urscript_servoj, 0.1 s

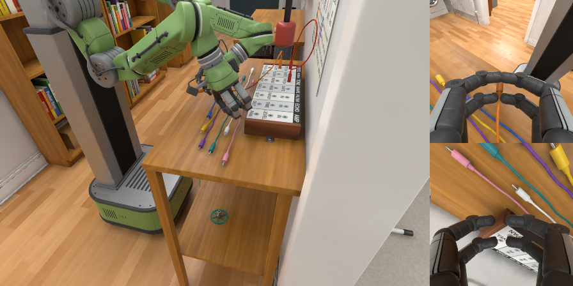R joints 6 15 -4 112 145 119 4, 576 -231 832, 43 4 -90, -60 76 -25, 13, tips 19 -15 130, 18 14 129, -18 14 129, -18 -14 130. L joints -18 24 42 13 107 -147 28, 415 -89 827, -68 -49 -54, -59 81 0, 0, tips 18 4 130, 18 -5 131, -18 -12 131, -18 6 130. Torso joints 664. Base. Camera 689 -800 1183, -25 75 -61, 96 28 -4
servoj([0.1125, 0.2593, -0.0784, 1.9481, 2.5274, 2.0771, 0.0675]) # right
rq_move(228) # right
set_thumb([0.019, -0.015, 0.130]) # right
set_index([0.018, 0.014, 0.129]) # right
set_middle([-0.018, 0.014, 0.129]) # right
set_ring([-0.018, -0.014, 0.130]) # right
servoj([-0.3125, 0.4227, 0.7273, 0.2236, 1.8589, -2.5685, 0.4926]) # left
rq_move(255) # left
set_thumb([0.018, 0.004, 0.130]) # left
set_index([0.018, -0.005, 0.131]) # left
set_middle([-0.018, -0.012, 0.131]) # left
set_ring([-0.018, 0.006, 0.130]) # left
set_torso([0.664])
set_base([0.000, 0.000, 0.0000])

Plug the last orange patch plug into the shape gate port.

servoj([0.1130, 0.2581, -0.0780, 1.9497, 2.5275, 2.0776, 0.0668]) # right
rq_move(224) # right
set_thumb([0.019, -0.016, 0.130]) # right
set_index([0.018, 0.016, 0.130]) # right
set_middle([-0.018, 0.016, 0.130]) # right
set_ring([-0.018, -0.016, 0.131]) # right
servoj([-0.3387, 0.3206, 0.8849, 0.2594, 1.8201, -2.5885, 0.5486]) # left
set_thumb([0.018, -0.015, 0.115]) # left
set_index([0.018, 0.024, 0.106]) # left
set_middle([-0.018, 0.018, 0.108]) # left
set_ring([-0.018, -0.021, 0.108]) # left
set_base([0.000, 0.000, -0.0001])
